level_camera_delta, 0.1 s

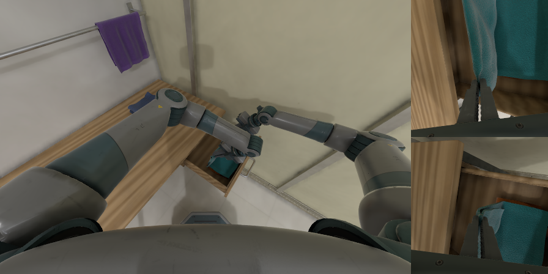R 157 668 520, -49 82 30, 70 57 -43, 6. L 56 669 356, -49 82 30, 70 57 -43, 5. Base. Head 0 54. Camera 1480, 0 82 58, 100 0 0

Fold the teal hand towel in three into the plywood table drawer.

R500500500500500500499 L500500500500500500499 B500500500 E500500
